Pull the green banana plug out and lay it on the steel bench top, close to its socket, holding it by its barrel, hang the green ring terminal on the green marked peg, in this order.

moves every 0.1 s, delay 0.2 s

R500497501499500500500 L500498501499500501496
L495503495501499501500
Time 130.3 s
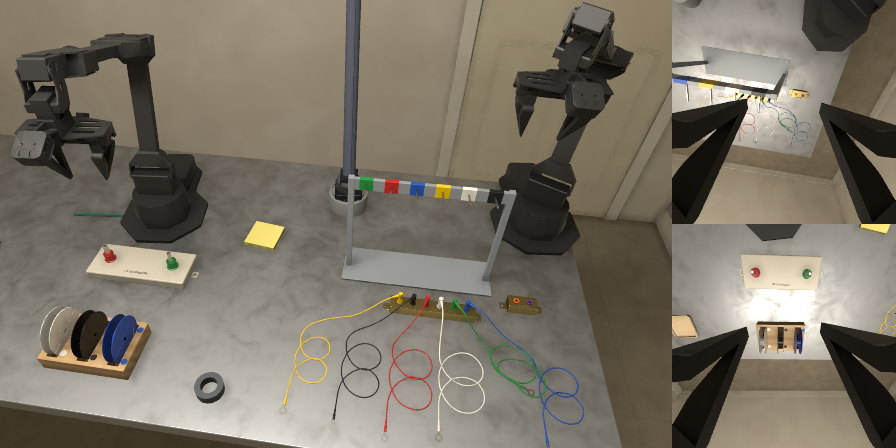C544 R390646427500600501600500497066 L596631438500600501600500496066

L487511486504499501492
L474525475508497501500
L463540465512496501492
L458552458516495501500
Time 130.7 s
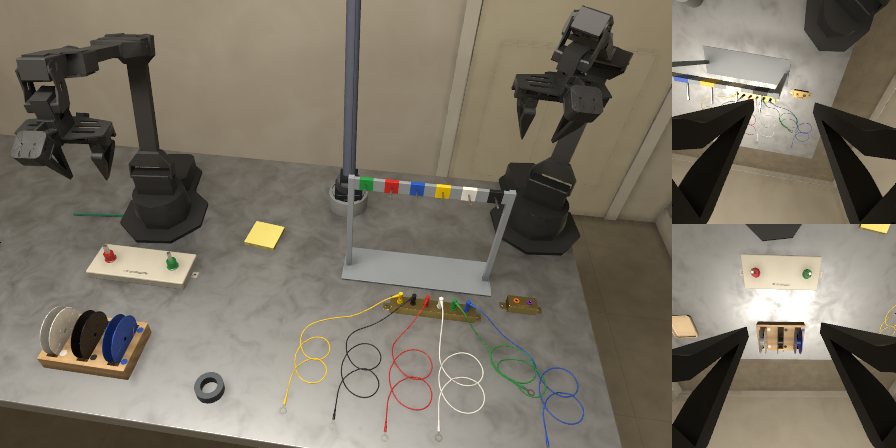C544 R390646427500600501600500497066 L594632436500600502600500497054

L459558455518494501491
L462563455519493502500
L466567458519491502493
L469570462519490502500
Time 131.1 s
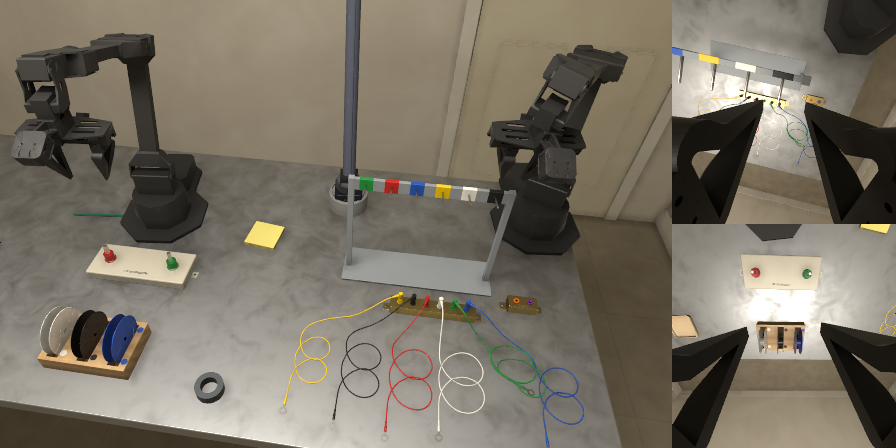C544 R390646427500600501600500497066 L582647424498598518600501502038

L472571466518489502492
L476573470518489503500
L480575472518488503494
L483576476518487503500
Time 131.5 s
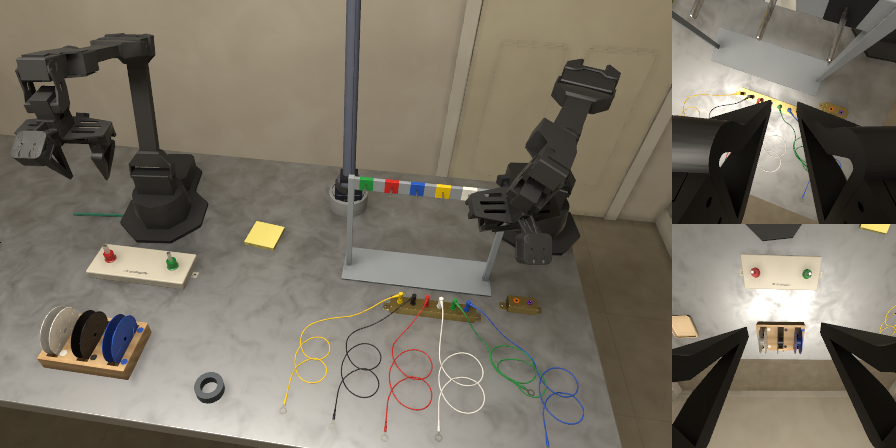C544 R390646427500600501600500497066 L572668412494593536599502512023

L486574482516487502500
L488566492512490501500
L490557502507494501500
L493543508504497501500
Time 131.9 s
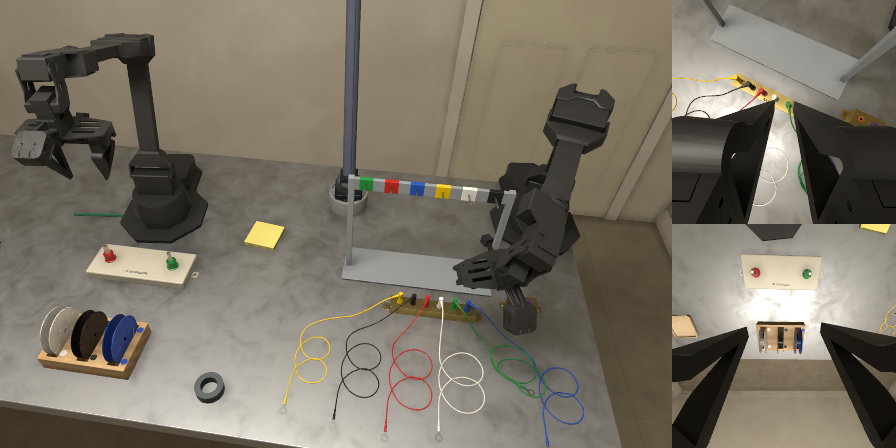C544 R390646427500600501600500497066 L567691405486585551597501524017

L495529510
L496517508
hold
L498503503
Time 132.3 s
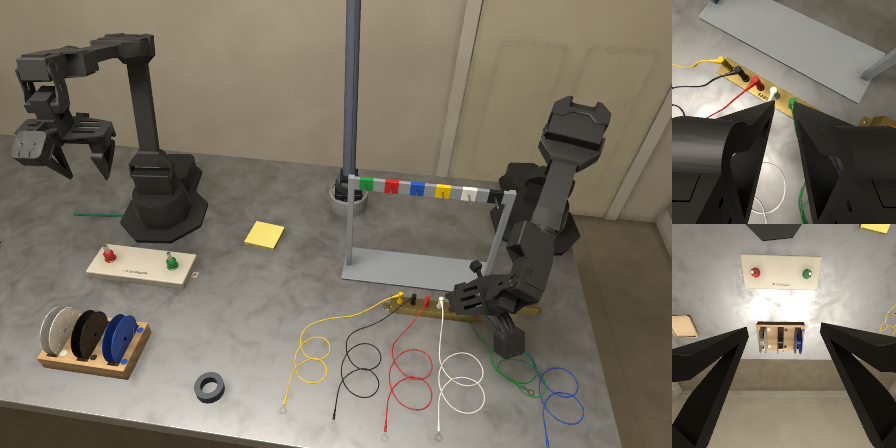C544 R390646427500600501600500497066 L565704406484582555596500528017

hold
hold
L499501501500502500500
L500503500500504498500
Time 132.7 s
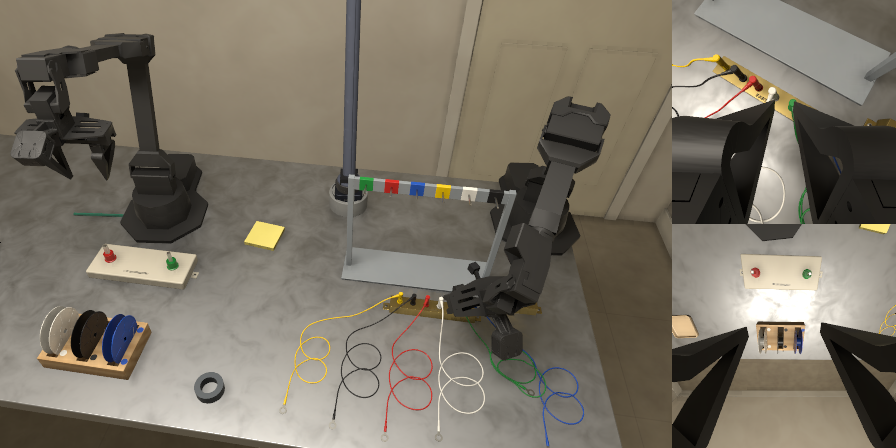C544 R390646427500600501600500497066 L565706407484582555596500528017

L501508501500506495500
L502511501500507493500
L502512502499507494500
L502511503500505496500
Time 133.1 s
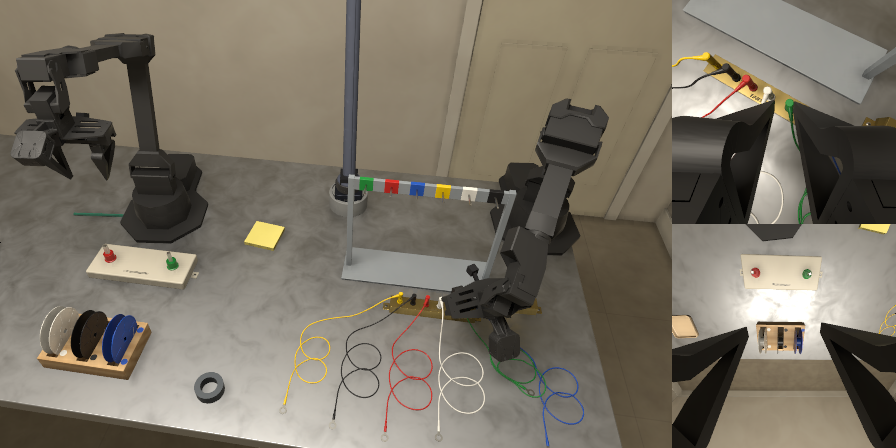C544 R390646427500600501600500497066 L566708408489582556597496525017

L501507503
L500504502499501499500
hold
hold
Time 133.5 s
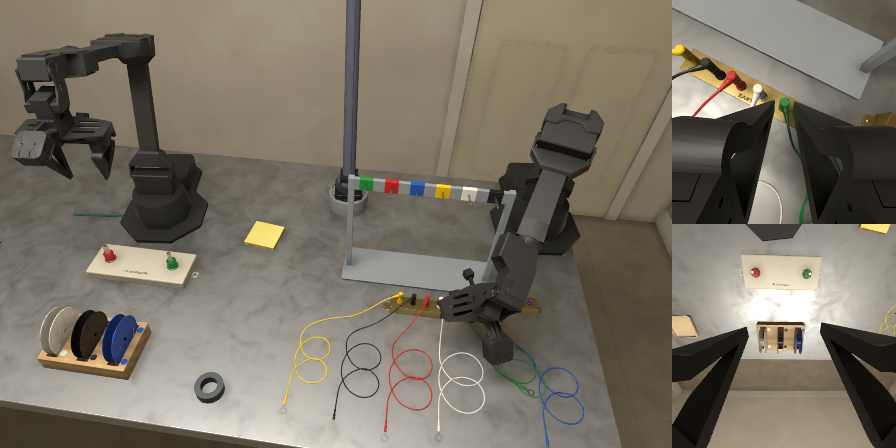C544 R390646427500600501600500497066 L567712408495582557598492520017

L499500501500500500500
L498501502
L498504503
L497507505500500501500
L497509506
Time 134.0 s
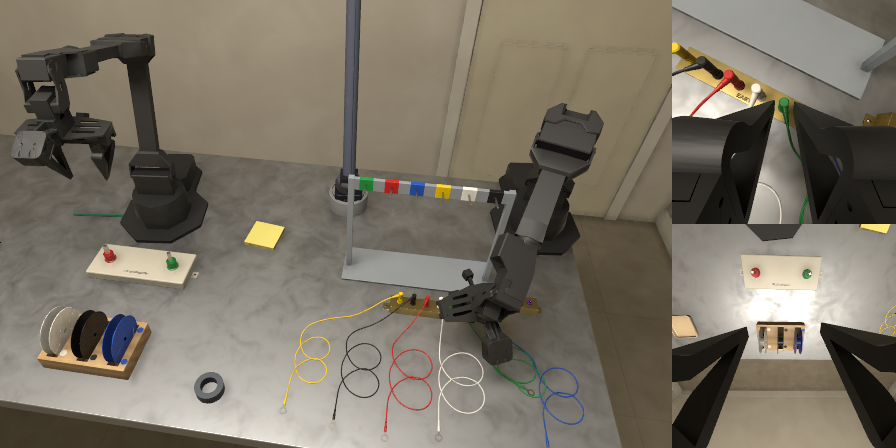C544 R390646427500600501600500497066 L567712409496582557598491520017

L496509507
L497508506
L497505505
hold
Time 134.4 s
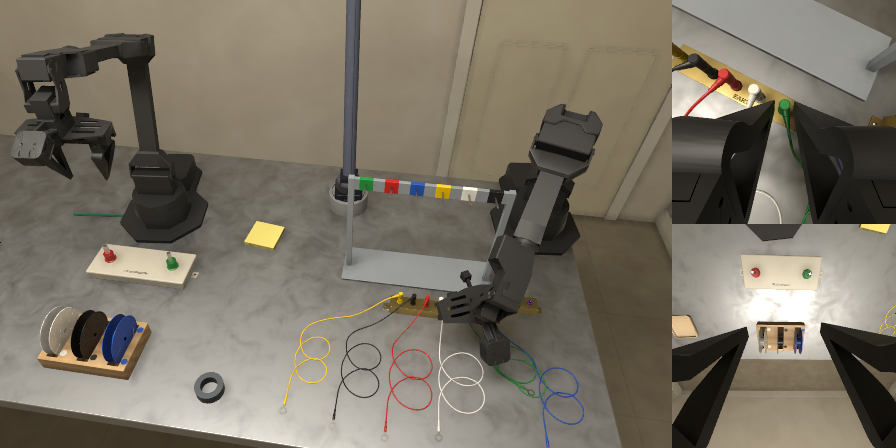C544 R390646427500600501600500497066 L566715410496582557598491520017

hold
hold
L498499501500500501483
hold
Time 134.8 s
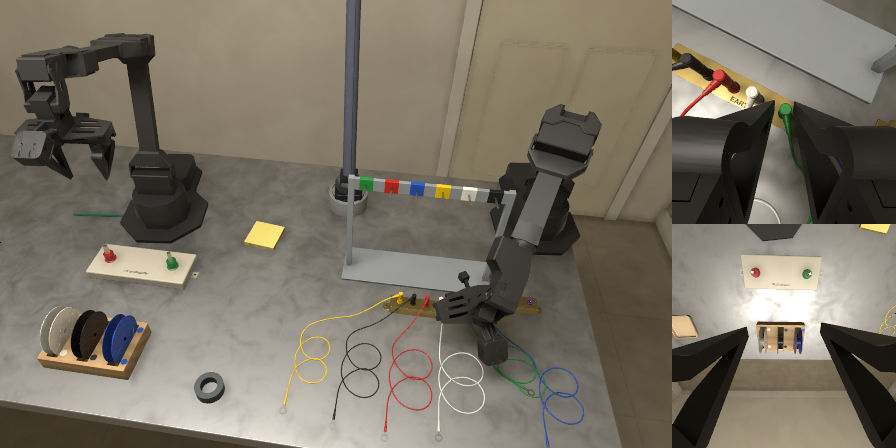C544 R390646427500600501600500497066 L566716411496582557598491520017

hold
L498499501
L497494500499500501500
L495485497497500502500
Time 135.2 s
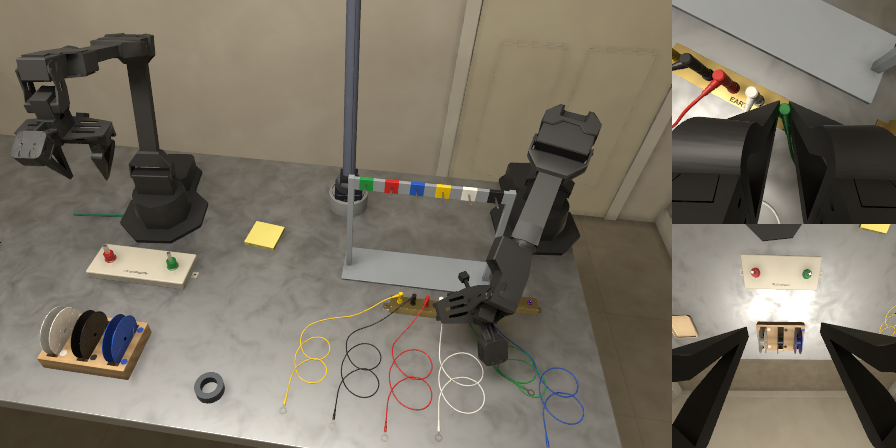C544 R390646427500600501600500497066 L566716411496582557598491520008

L494477496496500503500
L494470495
L494464495
L494458495495499503500
L495455496
L495458496
L496466497
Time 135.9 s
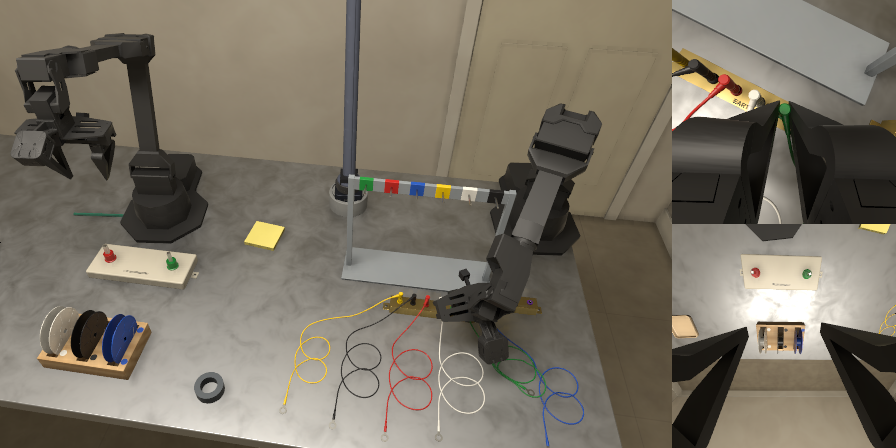C544 R390646427500600501600500497066 L566713411496582557597490520008

hold
hold
hold
hold
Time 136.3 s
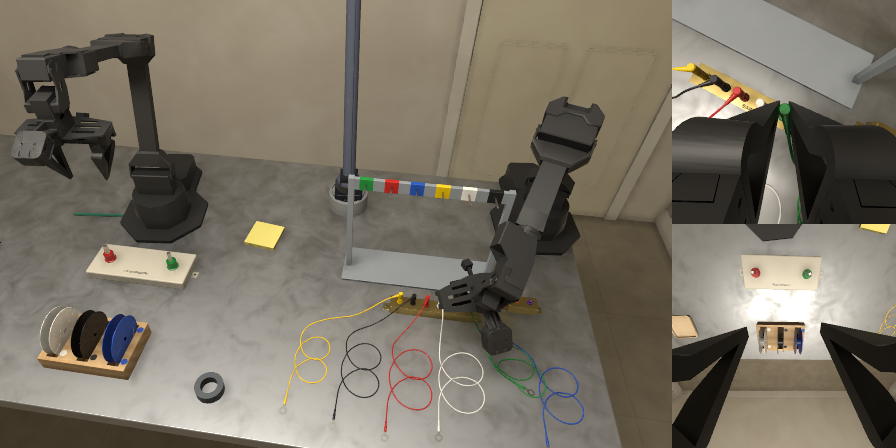C544 R390646427500600501600500497066 L566707411496582557597491521008

L499483493493507508500
L502485489490515513500
L505485485486525520500
L506485482484531524500
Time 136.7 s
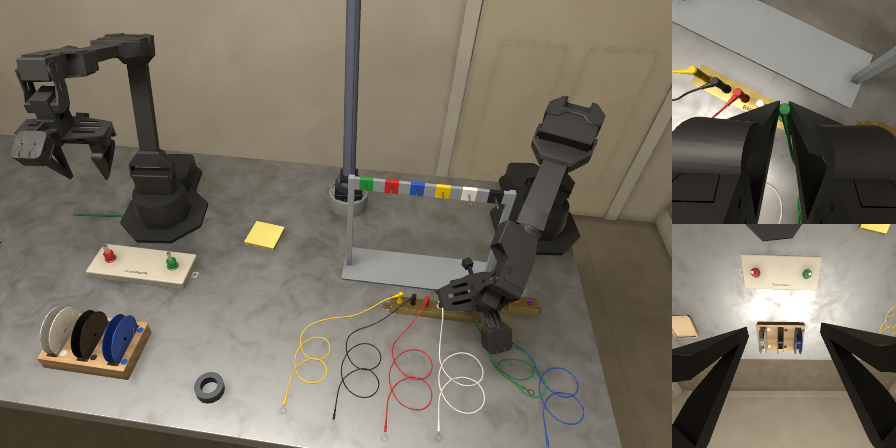C544 R390646427500600501600500497066 L566707411496583556598493517008

L507484481482536527500
L507484480481540529500
L507483480480542530500
L506484480480542531500
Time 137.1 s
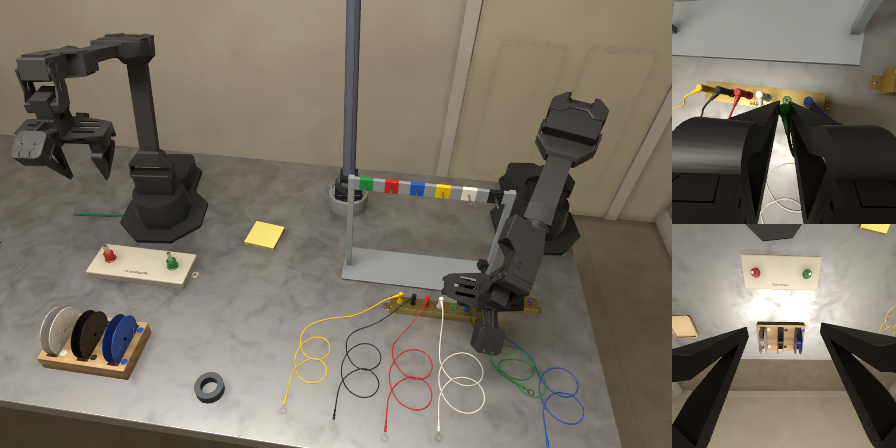C544 R390646427500600501600500497066 L568707406493588547597518482008

L504486482481541531500
L502491485482540531500
L503502488483541531500
L503513491485541531500
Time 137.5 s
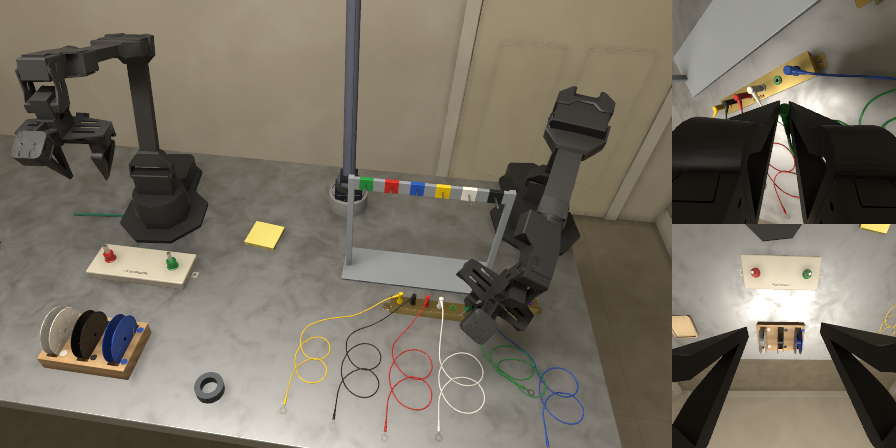C544 R390646427500600501600500497066 L570706401483591537568538437008

L503516492485541531500
L502517493485540530500
L502519493485540531500
L502519492485540531500
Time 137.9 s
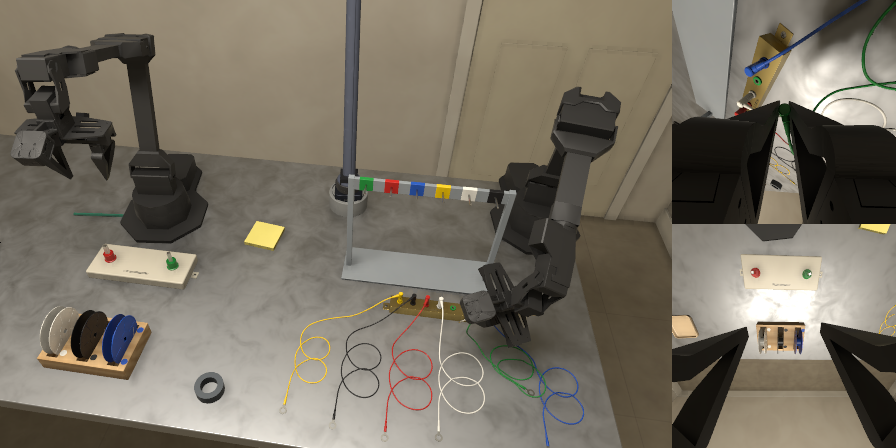C544 R390646427500600501600500497066 L570711398470589534517540410008

L501518491486539531500
L500517491487535529500
L500519495490526522500
L500520497493517515500
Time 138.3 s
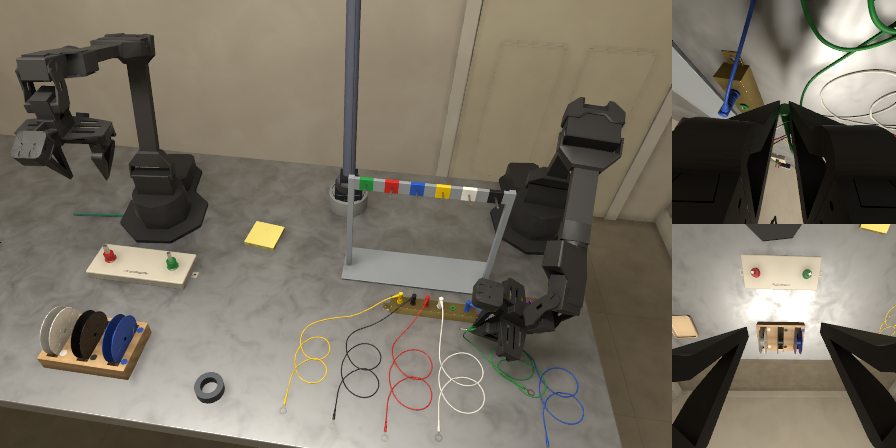C544 R390646427500600501600500497066 L571717396457583537463522409008

L500517498496508509500
L499513498
L499508499
L500506500500500501511
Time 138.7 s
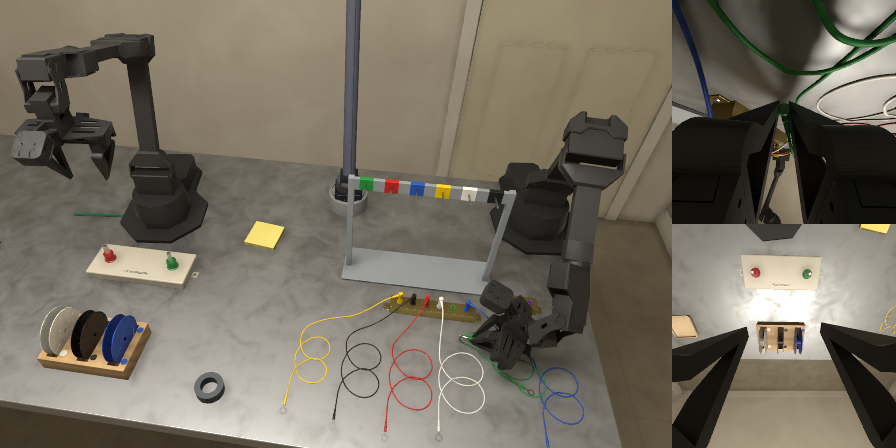C544 R390646427500600501600500497066 L571723395452578540443507418008

L500506500
hold
hold
hold
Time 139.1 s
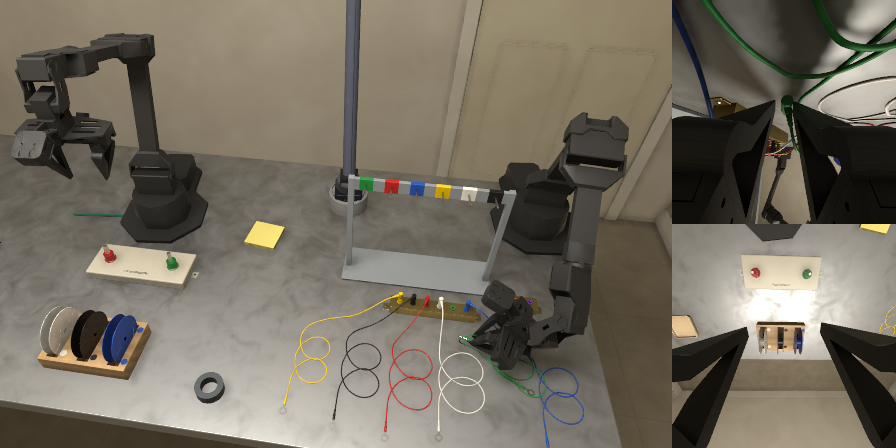C544 R390646427500600501600500497066 L571723396451577541443507418016

hold
hold
hold
hold
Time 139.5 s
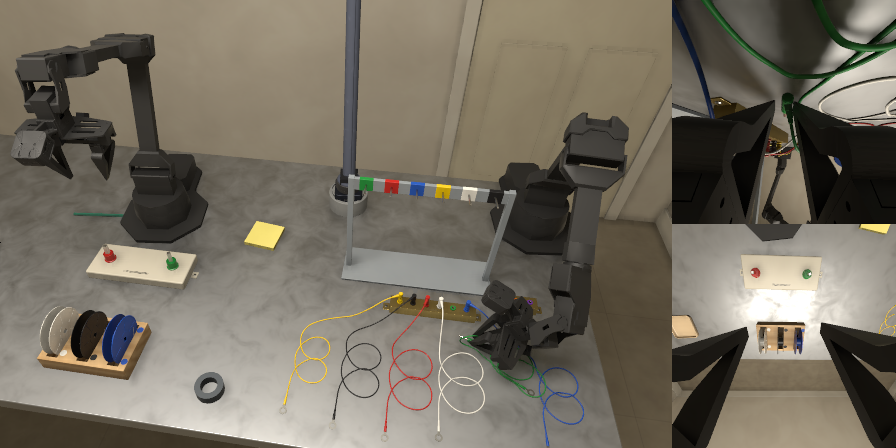C544 R390646427500600501600500497066 L571723396451577541443507418017

hold
hold
hold
L502488493498499501500
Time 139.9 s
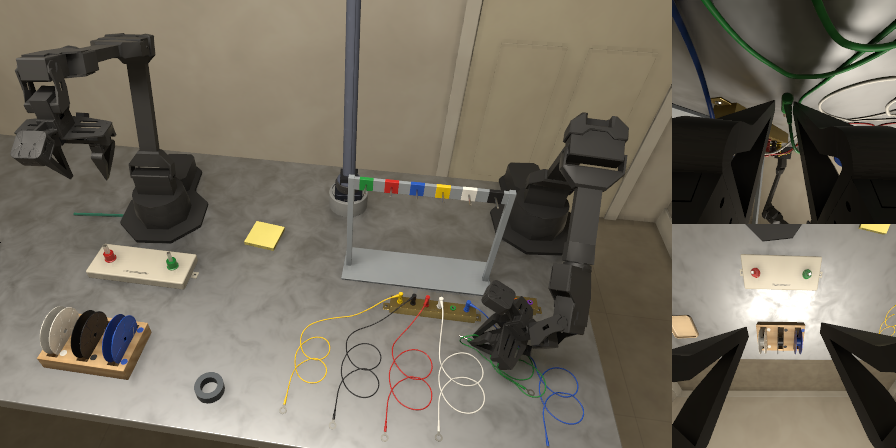C544 R390646427500600501600500497066 L571723396451577541443507418017

L505471490497500501500
L508458487
L511449483
L515453472495502499500
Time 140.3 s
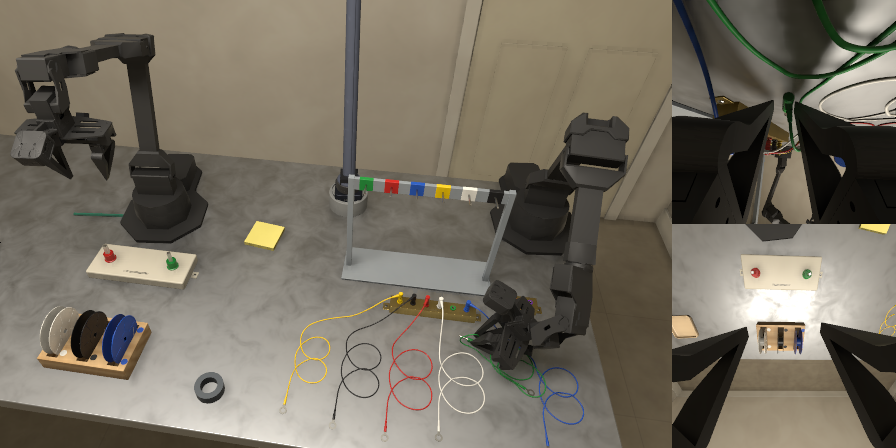C544 R390646427500600501600500497066 L572722396451576542443509418019

L521465460496504498496
L530478446495506496500
L539494440495508495500
L542505443496507494500
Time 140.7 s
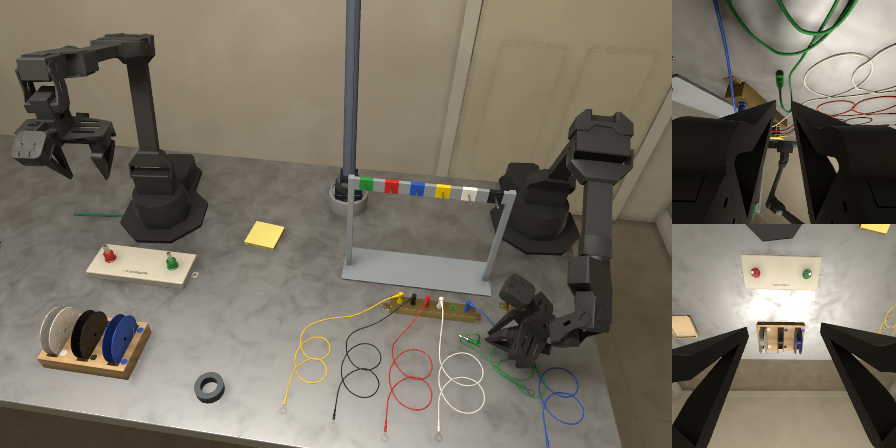C544 R390646427500600501600500497066 L577711388454578542441508420015

L540509453496505495500
L530509466497503497500
L519507478497501499500
L509503486
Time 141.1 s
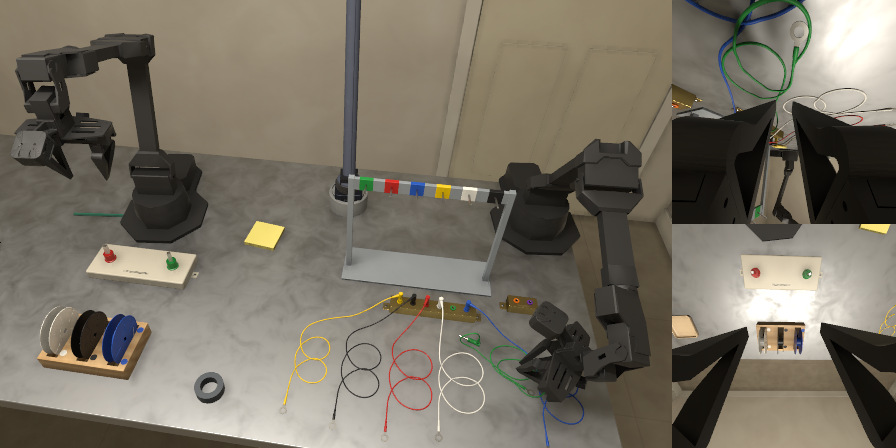C544 R390646427500600501600500497066 L589714373461582543436510424015

hold
hold
hold
L500499497498501500496
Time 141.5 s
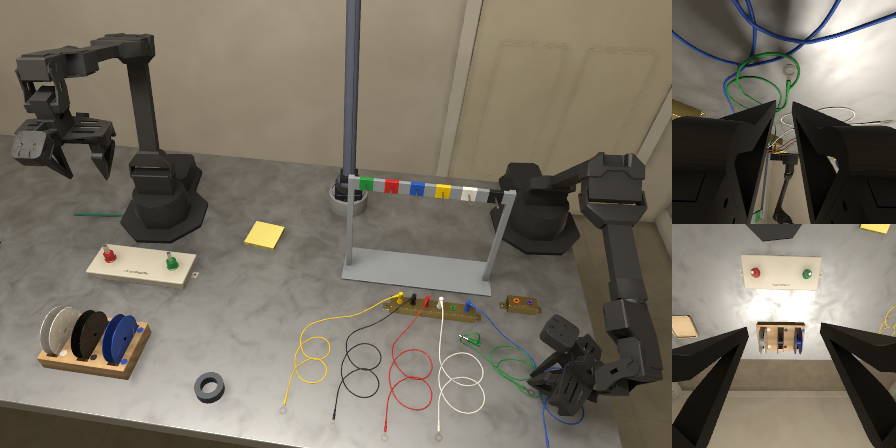C544 R390646427500600501600500497066 L592716369462582543436510424015

L498504498498501500495
L498509498
L497512498
L498511499
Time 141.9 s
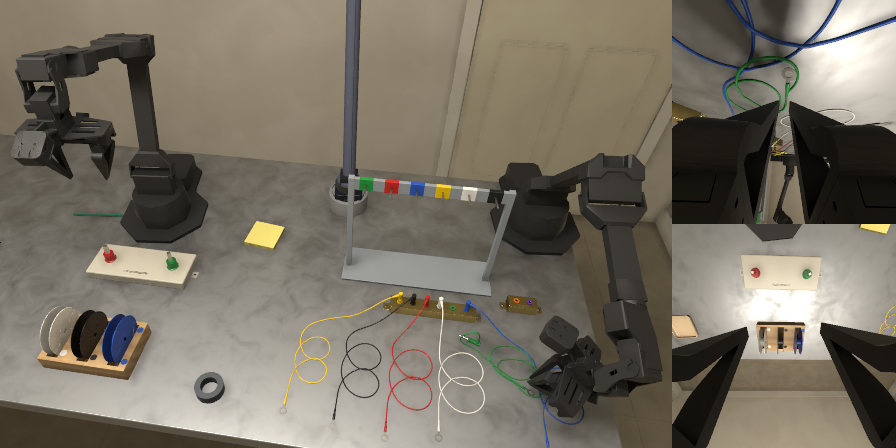C544 R390646427500600501600500497066 L592717369463582542435509424010

L498507500499500500500
hold
hold
hold
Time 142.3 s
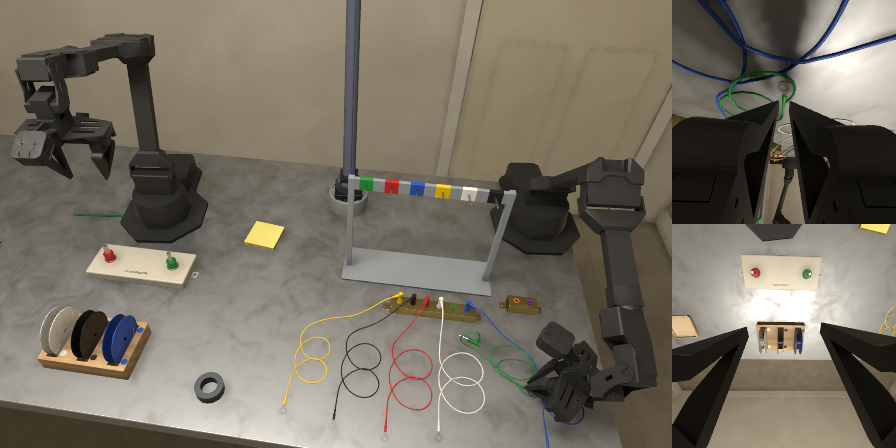C544 R390646427500600501600500497066 L592721369463583542435509424010

L499498500
L499497500
L498494500498501500500
L496491499497501501500
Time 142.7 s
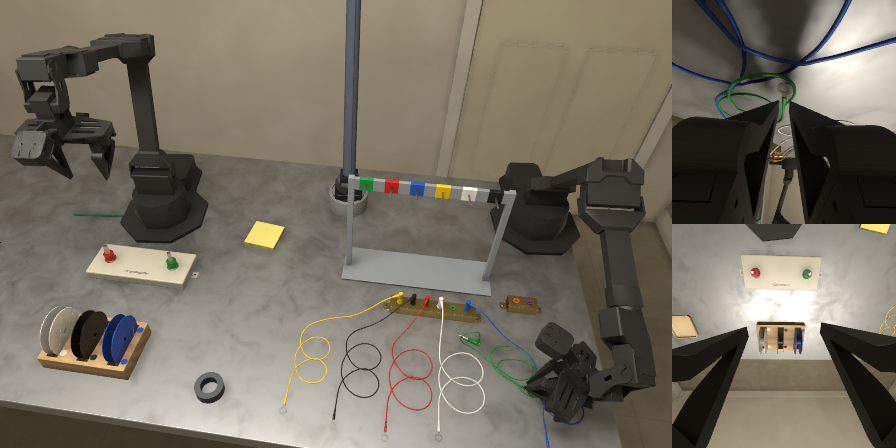C544 R390646427500600501600500497066 L592721369463583542435509424010

L495490499
L494490499
L494495501
L494502502499500501500
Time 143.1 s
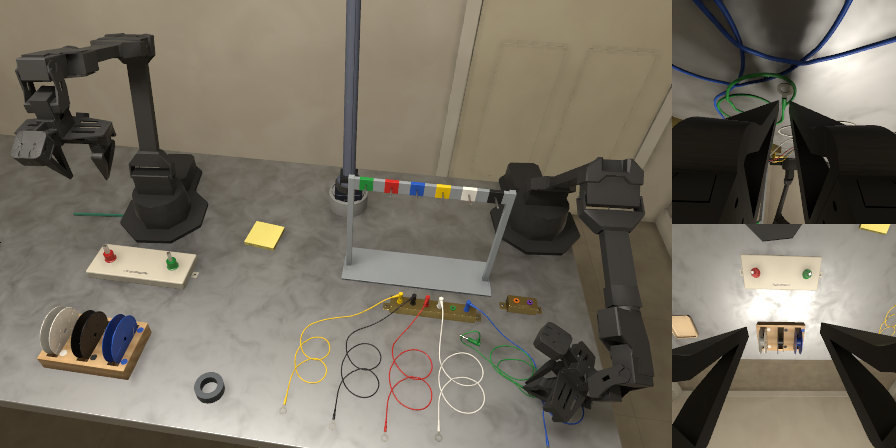C544 R390646427500600501600500497066 L591722369463583542435509425010

L496503502
L497502501
hold
hold
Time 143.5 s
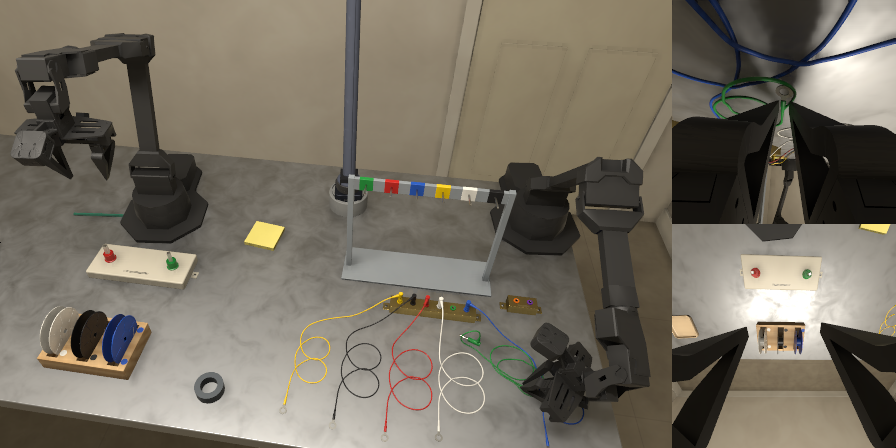C544 R390646427500600501600500497066 L591723370462583541435508424009

L496491499497501501500
L496482496495500501500
L497480495
L499481496
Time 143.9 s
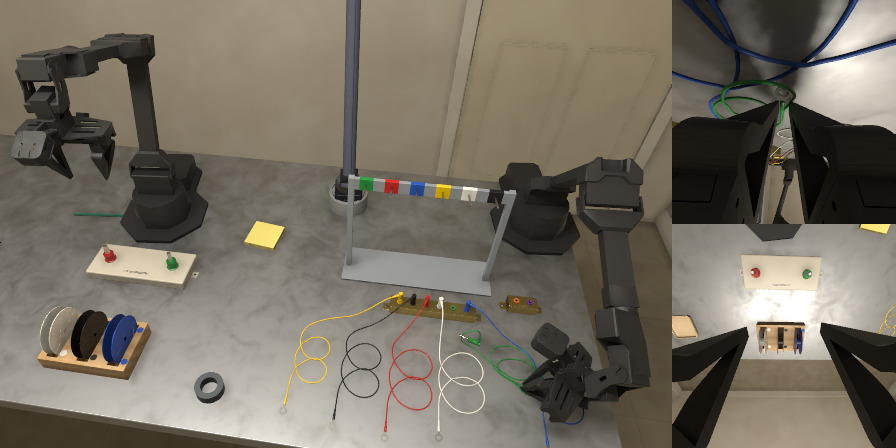C544 R390646427500600501600500497066 L591723370462583541435508424009

L500489499498499501500
L500497501500499500500
L500500502
L500502502501500500500
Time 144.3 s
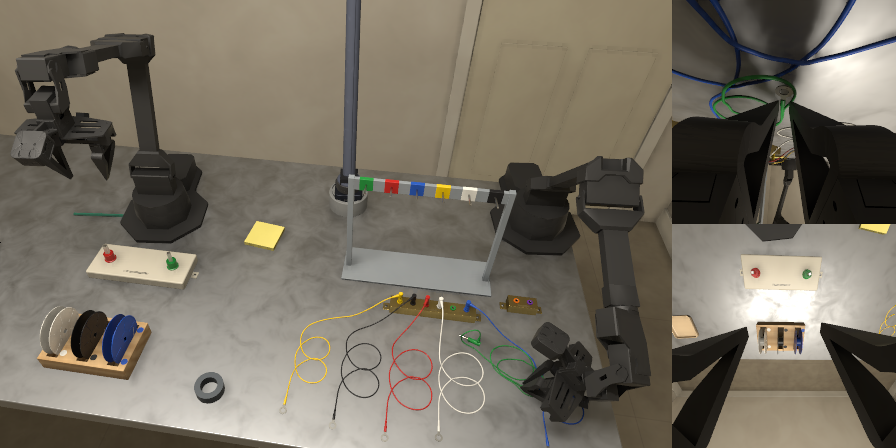C544 R390646427500600501600500497066 L591723370462583541435508424010

hold
hold
L500488498498500500500
L499477495495500501500
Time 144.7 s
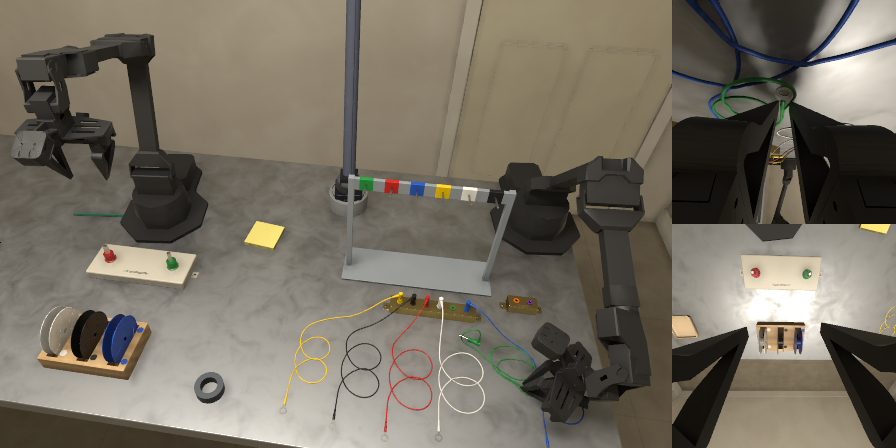C544 R390646427500600501600500497066 L591723370461583541436508424010

L500473494
L501472494
L501476494495499500500
L502481494496499500500
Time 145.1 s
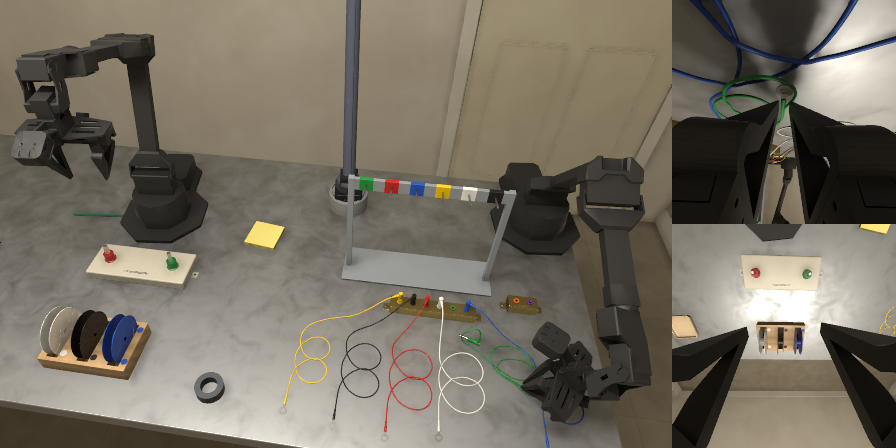C544 R390646427500600501600500497066 L591723370461582541436508424010

L502485494497499500500
L501488495
L501489496
hold
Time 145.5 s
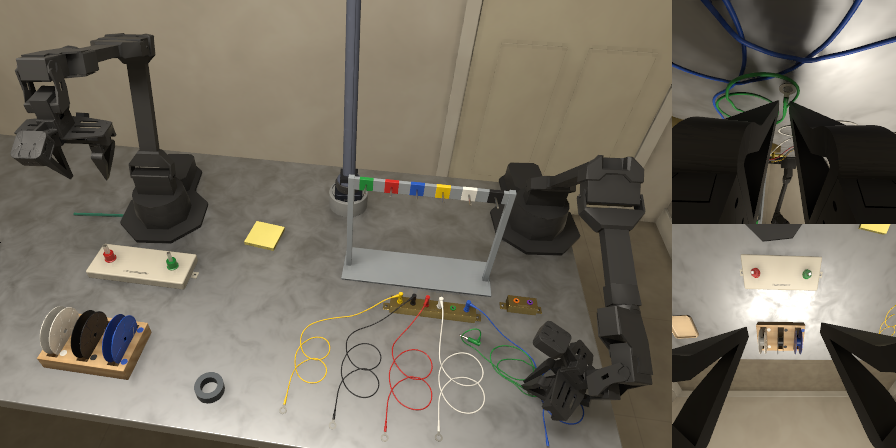C544 R390646427500600501600500497066 L591722370461582542436509424010

hold
hold
L500493494
L500496493496499500500
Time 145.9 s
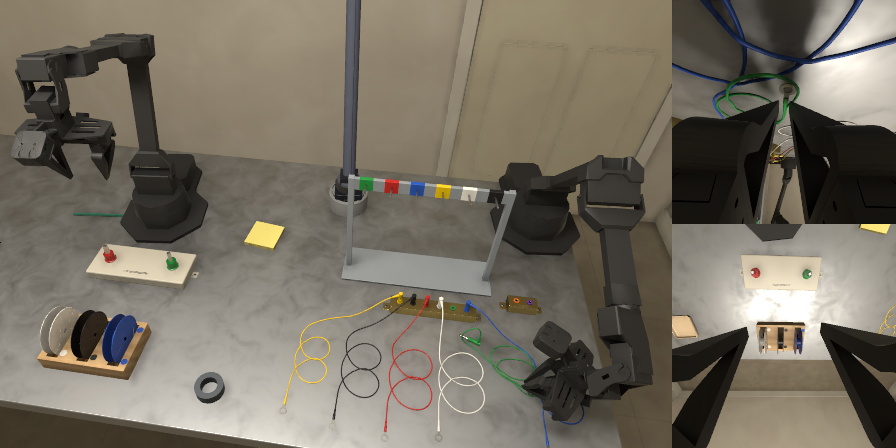C544 R390646427500600501600500497066 L591722370461582541436509424010

L500497493
L500499494497499500500
L500499496
L500500498
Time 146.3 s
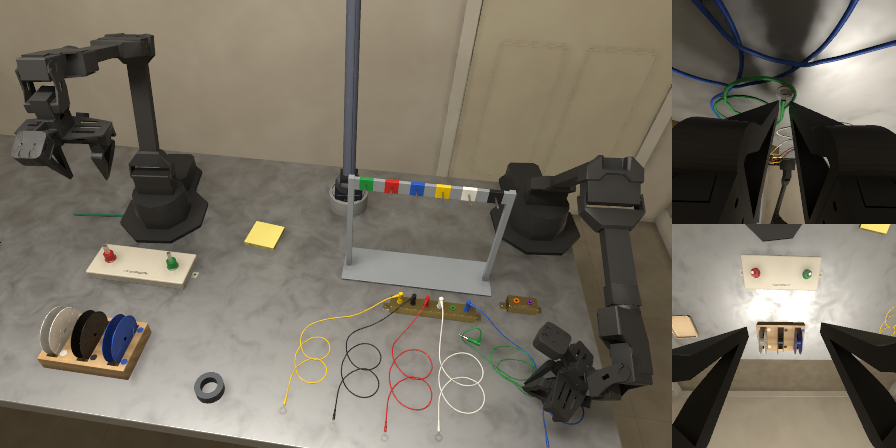C544 R390646427500600501600500497066 L591722369461583540437507423010

L500499498500500500500
hold
hold
hold
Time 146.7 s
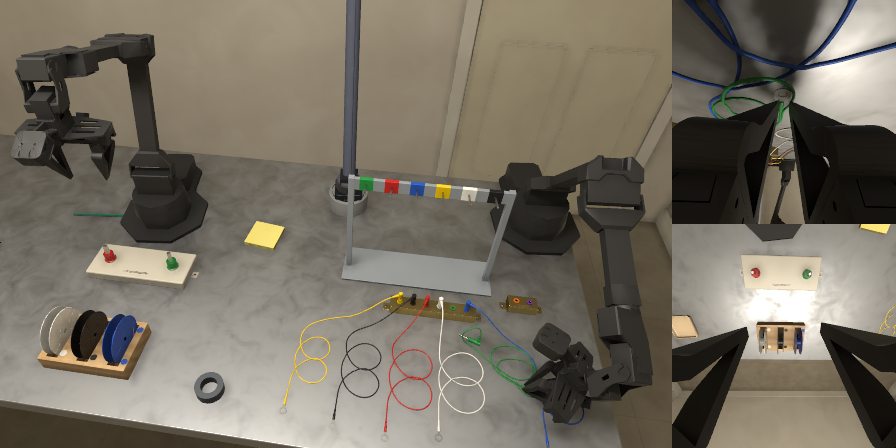C544 R390646427500600501600500497066 L591723369461583540437507423010

L500499499500500500503
L500499500500500500503
L500500500500500500495
L500501501
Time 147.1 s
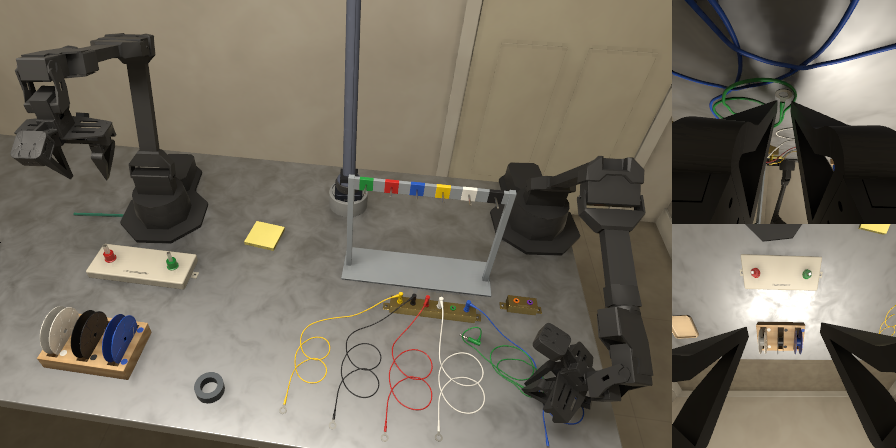C544 R390646427500600501600500497066 L591723369461583540437508423013

hold
hold
hold
hold
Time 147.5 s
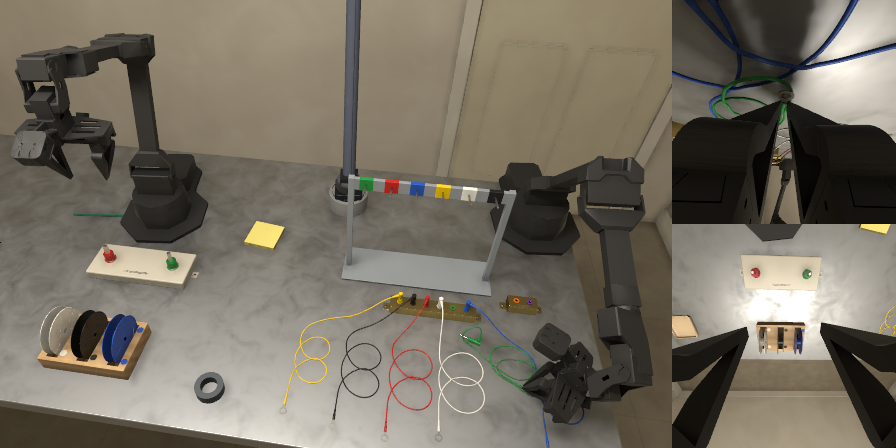C544 R390646427500600501600500497066 L591723369461583540437507423005

L501501501500500500518
hold
hold
hold
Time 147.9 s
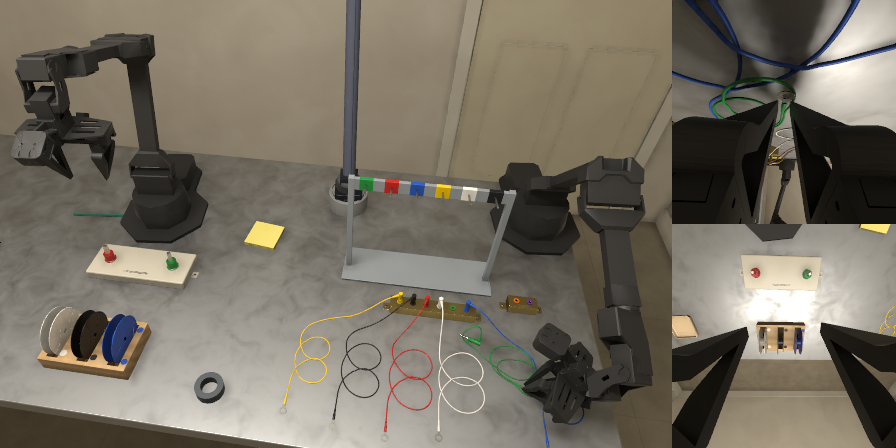C544 R390646427500600501600500497066 L591723369461583540437508423015

L500494499499500500500
L499482496496500500500
L497475495495500501500
L496473498
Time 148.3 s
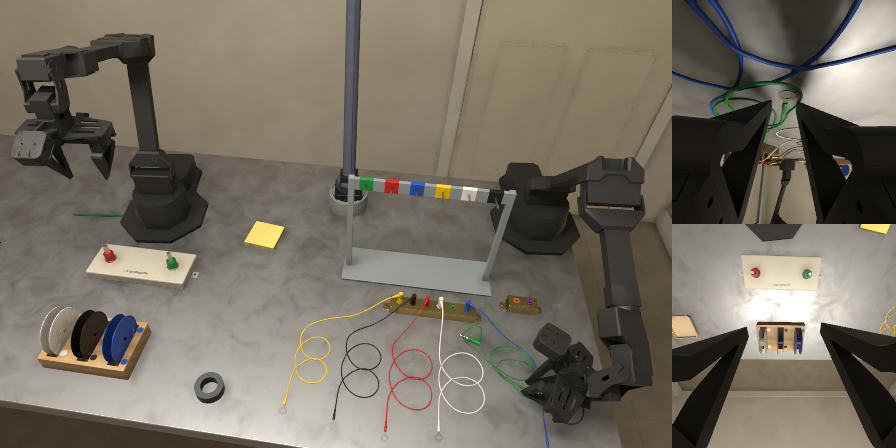C544 R390646427500600501600500497066 L591723369461583540437508423023

L495473499495500501491
L495474498
L496480498496500501488
L497488498497500501500
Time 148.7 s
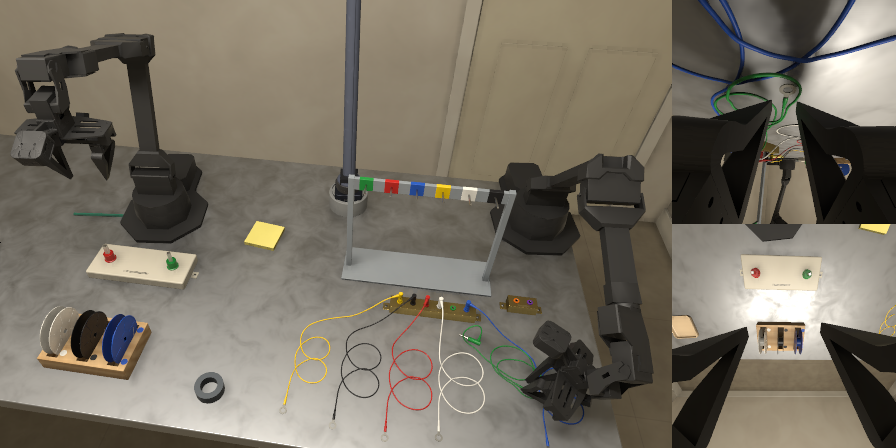C544 R390646427500600501600500497066 L591722370461583540437507423018

L497491499498500501500
L497492499
hold
hold
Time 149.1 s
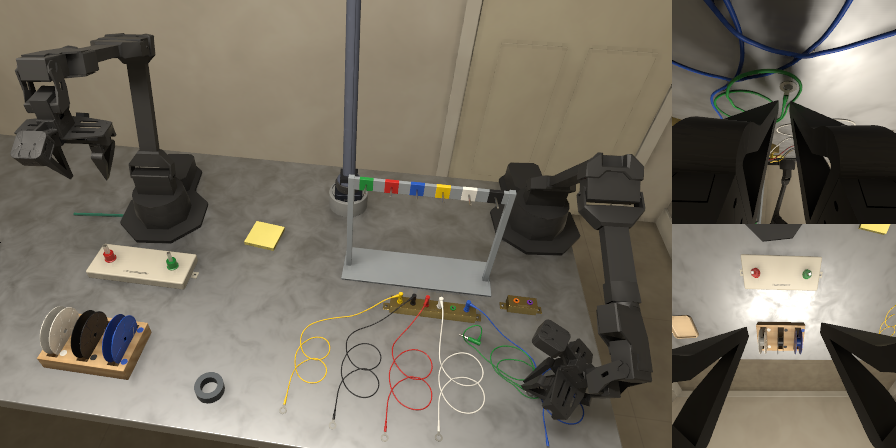C544 R390646427500600501600500497066 L591721370461583540437507423010

L498494499
L498497499499500500500
L498499499
L498501499
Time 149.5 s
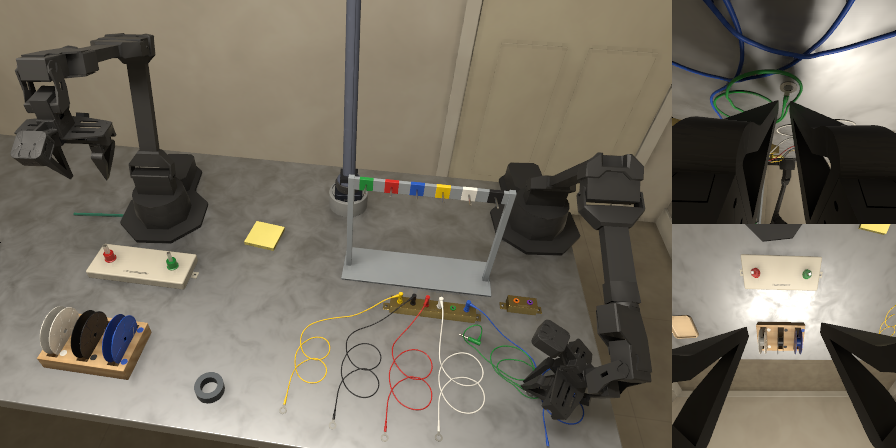C544 R390646427500600501600500497066 L591722370461583540437507423010

L498503499500500500500
L498504499
hold
hold
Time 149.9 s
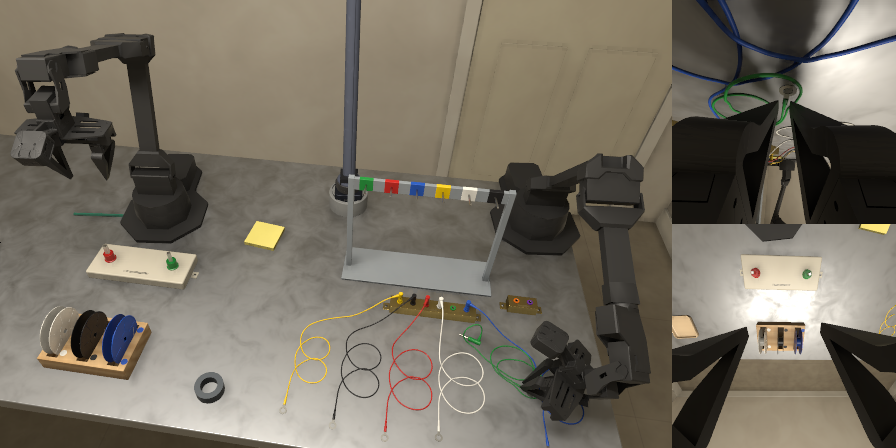C544 R390646427500600501600500497066 L590723370461583540437508423010

L498500498499500500490
L499497498
L499483496497500500500
L499466494495500500500
